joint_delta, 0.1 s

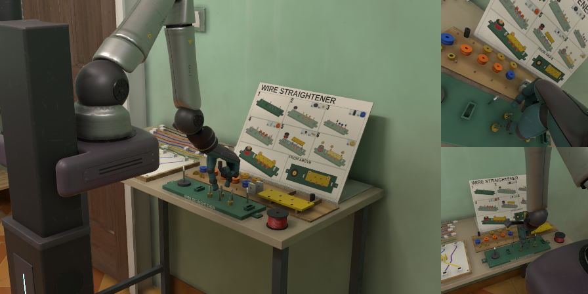R joints -14 51 -8 129 10 -35 10, 450 24 42, 0 0 -100, 99 -16 0, 12, tips 15 28 124, 15 66 126, 7 43 74, -10 40 66, -21 40 59. Torso joints 767. Base. Camera -634 -1068 632, 67 68 -30, 71 -70 0

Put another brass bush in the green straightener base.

R452450496482518567472499t500500500i500499500m500500500r500500499l500500500
